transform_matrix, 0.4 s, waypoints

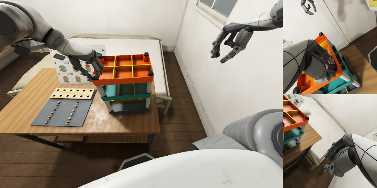R 362 -403 420, 1 1 -100, 100 -1 1, 19, tips 16 33 134, 26 68 135, 6 68 136, -10 43 71. L 502 75 336, 0 -5 -100, 20 98 -5, 16, tips 16 -33 133, 25 -66 135, 7 -66 134, -11 -46 60. Base. Head -17 52. Camera 124 -24 627, 59 -18 -78, -30 -95 0
right matrix: 0.013 1.000 0.009 0.362 1.000 -0.013 0.007 -0.403 0.007 0.009 -1.000 0.420; gripper: 0.019; thumb: 0.016 0.033 0.134; index: 0.026 0.068 0.135; middle: 0.006 0.068 0.136; ring: -0.010 0.043 0.071
left matrix: -0.980 0.201 0.003 0.502 0.201 0.978 -0.051 0.075 -0.014 -0.049 -0.999 0.336; gripper: 0.016; thumb: 0.016 -0.033 0.133; index: 0.025 -0.066 0.135; middle: 0.007 -0.066 0.134; ring: -0.011 -0.046 0.060
base: 0.000 0.000 0.000
head: -0.301 0.901

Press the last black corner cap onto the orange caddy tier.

right matrix: 0.013 1.000 0.008 0.364 1.000 -0.013 0.006 -0.403 0.006 0.008 -1.000 0.420
left matrix: -0.980 0.201 -0.003 0.503 0.201 0.979 -0.043 0.076 -0.006 -0.043 -0.999 0.334; gripper: 0.000; thumb: 0.020 -0.071 0.116; index: 0.022 -0.046 0.127; middle: 0.006 -0.048 0.126
